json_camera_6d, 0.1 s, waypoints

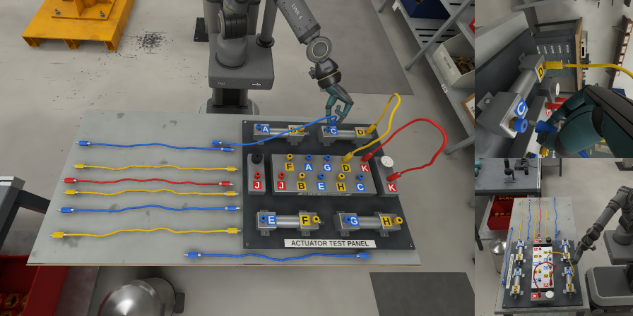R 303 -114 694, -16 90 41, 96 23 -14, 3, tips 14 27 104, 13 49 105, 5 38 52. Base. Camera 1482, 5 -44 -89
{"arm": {"position": [0.303, -0.114, 0.694], "rotation": [0.219, -0.370, 0.903, 0.963, 0.231, -0.139], "gripper": 0.003, "thumb": [0.014, 0.027, 0.104], "index": [0.013, 0.049, 0.105], "middle": [0.005, 0.038, 0.052]}, "base": [0.000, 0.000, 0.000]}

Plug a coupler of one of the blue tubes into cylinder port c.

{"arm": {"position": [0.303, -0.116, 0.692], "rotation": [0.066, -0.195, 0.979, 0.956, 0.295, -0.006], "gripper": 0.000, "thumb": [0.014, 0.038, 0.101], "index": [0.015, 0.039, 0.101], "middle": [0.005, 0.038, 0.053]}, "base": [-0.001, -0.001, 0.000]}
